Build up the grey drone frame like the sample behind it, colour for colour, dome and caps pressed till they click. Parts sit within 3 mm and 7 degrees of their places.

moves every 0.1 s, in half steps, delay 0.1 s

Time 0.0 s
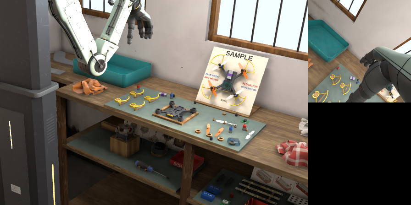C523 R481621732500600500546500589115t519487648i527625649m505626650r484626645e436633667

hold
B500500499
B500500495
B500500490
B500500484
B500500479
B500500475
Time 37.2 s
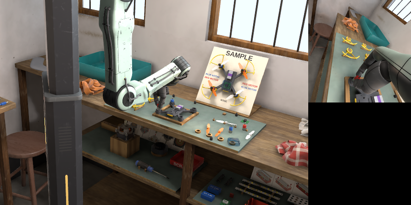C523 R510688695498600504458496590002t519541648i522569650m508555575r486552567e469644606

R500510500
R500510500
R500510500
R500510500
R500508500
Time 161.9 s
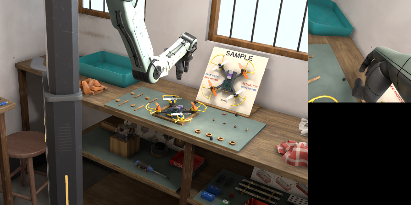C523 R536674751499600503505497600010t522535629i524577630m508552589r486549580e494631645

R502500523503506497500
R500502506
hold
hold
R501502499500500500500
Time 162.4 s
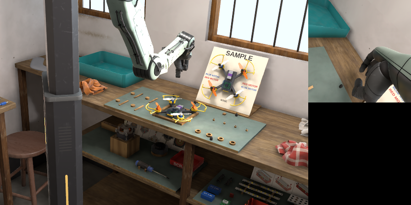C523 R536674755500600504509496600010t522535629i524577630m508552589r486549580e494629650

hold
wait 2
R500502500
R500516500e500516500
R500532500e500534500
R500546500e500542500
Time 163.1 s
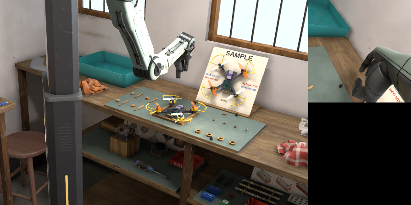C523 R536676755500600504509496600010t522535629i524577630m508552589r486549580e494630649

R500552500e500542500
R500546500e500542500
R500540500e500542500
R500538500e500542500
R500536500e500542500
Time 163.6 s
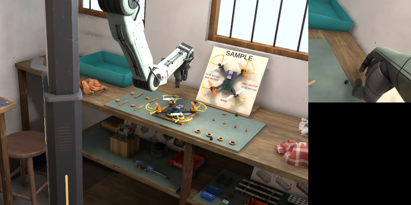C523 R536689755500600504509496600010t522535629i524577630m508552589r486549580e494642649

R500524500e500536500
hold
hold
R500500500
hold
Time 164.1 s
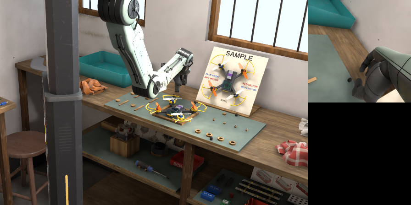C523 R536694755500600504509496600010t522535629i524577630m508552589r486549580e494649650

hold
R493518495
R485534492
R486542494
R492538497
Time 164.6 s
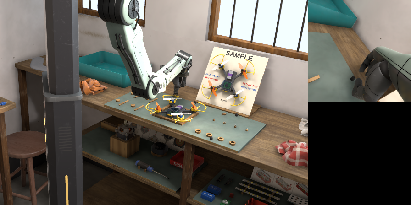C523 R534699754500600504509496600010t522535629i524577630m508552589r486549580e492650648

R496526498
R500514500
R500506500
hold
hold
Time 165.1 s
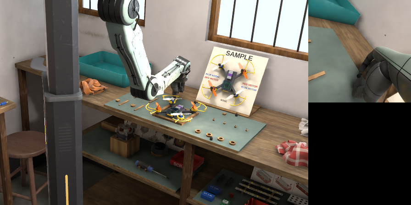C523 R534704754500600504509496600010t522535629i524577630m508552589r486549580e492650647

hold
Rt500503500i500497500
Rt500504500i500495500
hold
Rt500503500i500495500
Rt500502500i500495500
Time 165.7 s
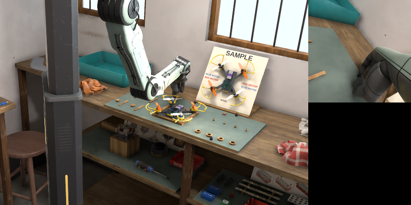C523 R533704754500600504509496600005t522538629i524573631m508552589r486549580e492650647

Rt500502500i501495500
Rt500502500i501495500
Rt500504500i501495500
Rt500502499i500498499r500500499
Rt501505497i501495497m500500496r500500496
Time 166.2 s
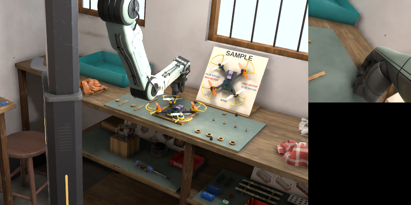C523 R533704754500600504509496600001t522540629i525568631m508552589r486549580e492650647

Rt501508495i501493495
Rr500500496
R499490496500502500500t501508497i501492496m500500496r500500497
R499470487m500500496r500500497
R497450473500506500500r500501497
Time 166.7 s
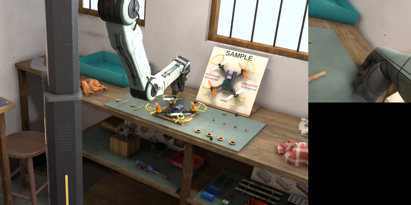C523 R533703753500600504510496599000t522542628i525567630m508553584r486549574e492651647

R494440452500512500500m500500496r500501497
R492436434500514500500
R491442419500518500500m500500496r500501497
R490452412500520500500
R489472410500520500500m500501497r500501497
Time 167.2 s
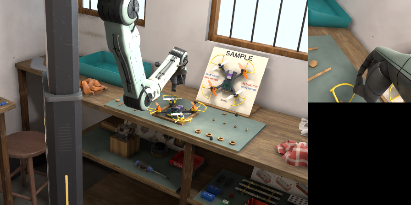C523 R531686734502600506524494597000t522542628i525567630m508553578r486550569e484658632

R490492415499518501500
R493508436499514501500
R496516460499510501500
R498518483
R499516496
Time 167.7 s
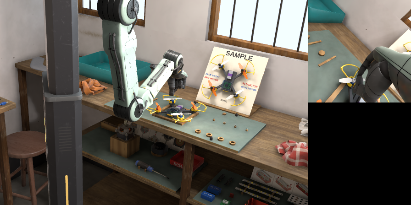C523 R529686719502600506536494593000t522542628i525567630m508554576r486551568e477662620

R500512500
hold
hold
hold
R500502500
hold
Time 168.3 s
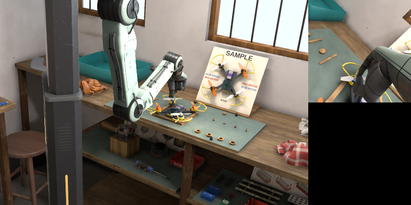C523 R529688719502600505536495593000t522542628i525567630m508554576r486551568e477662619

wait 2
R500502500
R501506501501500499500
R500508503
R500508503
R501508501
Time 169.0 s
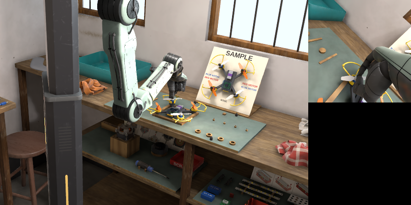C523 R529690720502600506535494593000t522542628i525567630m508554576r486551568e476662619

R500508500
R499508499
R500504500
hold
hold
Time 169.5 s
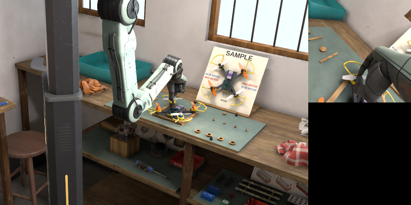C523 R529692720502600506535494593000t522542628i525567630m508554576r486551568e476662618

R500504500t502509496i502491496r500501500
R500508500t502511495i502489495
R500510500
R500512500
hold
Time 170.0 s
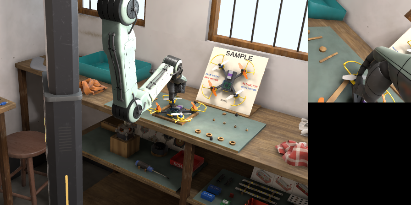C523 R530692720502600506535493593000t523542628i525567630m508554576r486552568e476662618

hold
hold
hold
R499504499
R499498499
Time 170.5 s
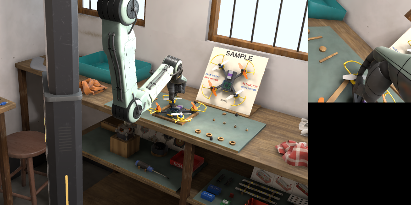C523 R530692720502600506535493593000t522542627i525567630m508554576r486552568e476662618

R500498500
hold
hold
Rt501508497i502491495
Rt500503499i500497499
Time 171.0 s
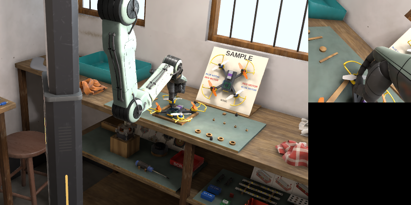C523 R529692720502600506535494593000t523542628i525567630m508554576r486552568e476662618

Rt500499500i500501500
hold
Rt500499500
Rt500499500i500501500
Rt500497500i499503500
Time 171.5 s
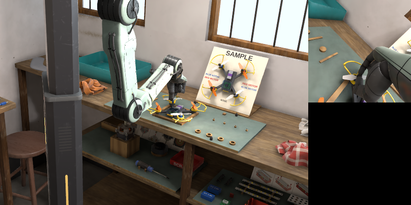C523 R529692720502600506535494593002t522540628i524569631m508554576r486552568e476662618

Rt500494501i499508499m500499504r500499503
Rm500499508r500499506
Rt500498501i499504500m500498509r500499506
R500498500t500501500m500500507r500499507
R500494500t500503500m500500506r500499506
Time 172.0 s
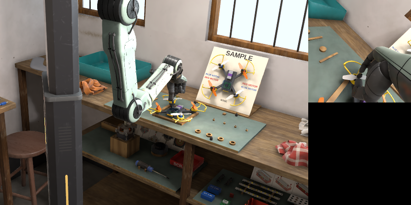C523 R529692720502600506535494593011t522534629i524576630m508552583r486551573e476662618

R500492500r500498505
R500494500t500501500
hold
hold
hold
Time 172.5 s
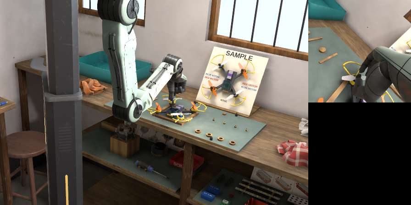C523 R529691720502600506535494593008t522537629i523576631m508552589r487548579e476662619

Rt500502500i500496500
Rt500504500i501495500
Ri501495500
Ri501495500
Rt500502500i500495500
Rt500502500i500495500
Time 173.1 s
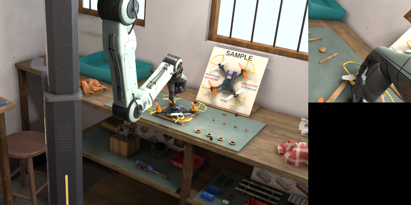C523 R529691720502600506535494593001t522541629i525570631m508552589r487548579e476662619

Rt500500499i500498499
Rt501505496i501494496m500500498r500500498
Rt501510494i502491493m500500496r500500496
Rt501511494i502490494
R500502500t501512495i502489495m500500496r500500496
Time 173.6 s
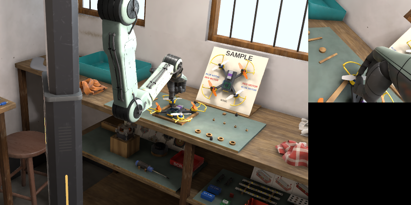C523 R529691720502600506535494593000t522541628i525567629m508552586r487548577e476662619

R500508500m500500496r500500497
R500512500t502512495m500500496r500500497
R500516500m500500496r500501497
R500518500
R500518500m500500496r500501497
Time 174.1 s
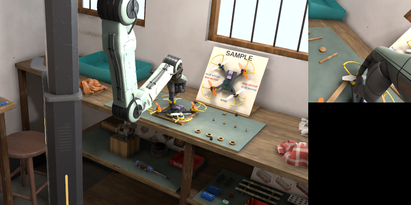C523 R530691720502600506535493593000t522542627i525567630m508552580r487549571e476662618

hold
Rm500501497r500501497
R500512500
R499502499
R499498499m500501499r500501499
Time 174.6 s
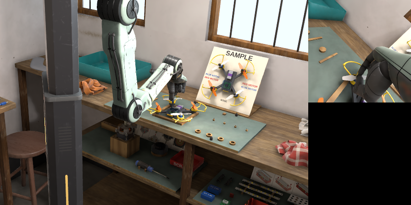C523 R530691720502600506535493593000t522542628i525567630m508553576r486550568e476662619

hold
R500500500
hold
hold
hold
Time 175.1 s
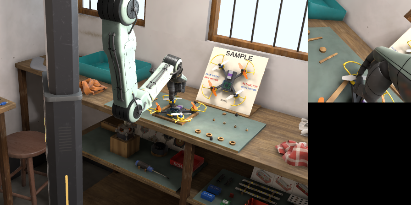C523 R529691720502600506535494593000t522542628i525567630m508554575r486551567e476662619

R500498500
hold
R500496500
hold
hold
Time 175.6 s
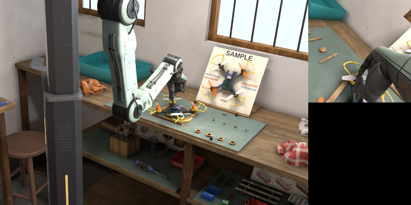C523 R529691720502600506535494593000t522542628i525567630m508554575r486551567e476662619

R501498501
hold
hold
R500502500
R500504500
R500506500
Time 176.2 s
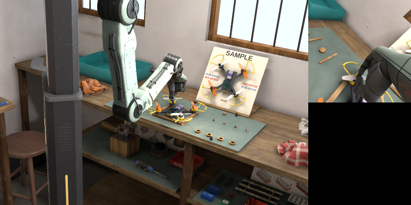C523 R530690720502600506535494593000t522542628i525567631m508554575r486551567e476662619

hold
hold
Rt502509496i502492495
Rt501503499i501497499
R500502500t500499500i500501500
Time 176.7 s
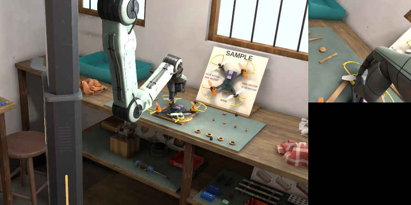C523 R530691720502600506535494593000t522542628i525567631m508554575r486551567e476662619

hold
Rt500499500
Rt500499500i500501500
R500502500t500497500i499503500
Rt500494501i499507500m500499504r500499504
Ri499507499m500498508r500497507
Rt501499501i500504500m500499510r500497508
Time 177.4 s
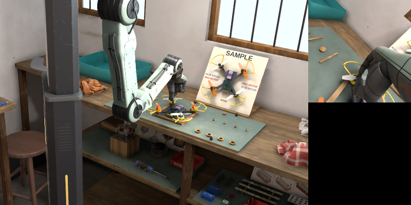C523 R530691720502600506535494593006t522538628i524571631m508554576r486551568e476662619

R500500500500498500500t501502500m500499508r500499507
R499498499500490500500i500499500m500500506r500500505
R499498496500484500500r500500504
R500504497500488500500t500501500m500501502
R501508499
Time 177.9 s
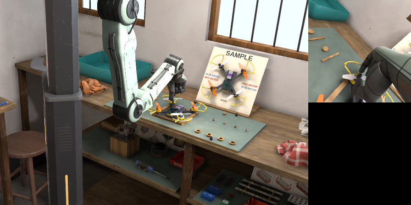C523 R529691719502600506529494596007t522537629i524575630m508552588r487548578e477662619

R500510500m500500501
R500510500
R500510500
R500510500
R500510500
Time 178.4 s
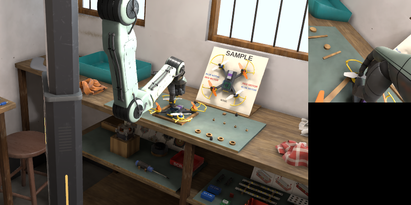C523 R529694719502600506527494596007t522538629i524575630m508552589r487548579e477662618

R500510500
R499510499
R499508499
R500504500
hold
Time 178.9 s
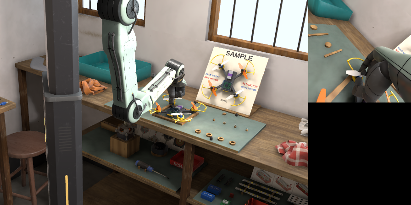C523 R529696719502600506527494596007t522538629i524575630m508552589r487548579e476662618

hold
R500484500t500497500i500502500
R501464499
R503450494
R508448485500504500500
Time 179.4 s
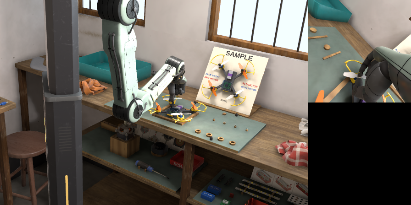C523 R530690719502600506527494596010t522536628i524577630m508552589r487548579e477662619

R521464457500510500500
R533484429499514501500
R541496409499518501500
R548502395497522500500
R551502389497524500500
